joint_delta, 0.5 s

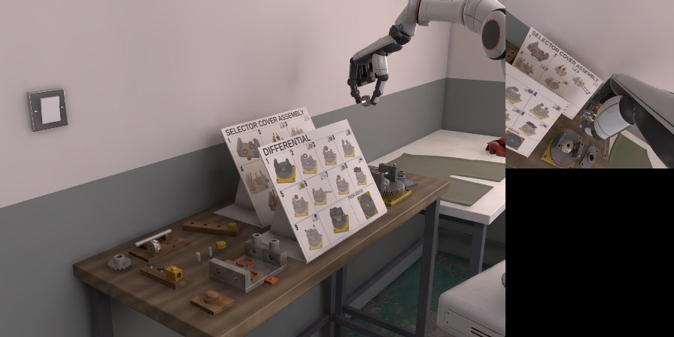R joints 27 29 60 6 75 -67, 738 -220 1185, 1 1 -100, 97 24 1, 14, tips 21 43 177, 22 92 178, 10 64 89, -15 60 80, -31 60 72. Torso joints 516. Base. Camera -336 1007 1457, 77 -57 -29, -60 -80 -2

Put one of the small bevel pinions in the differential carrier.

R587602385497572399486t501515496i502486496m500500500r500500500l501500500
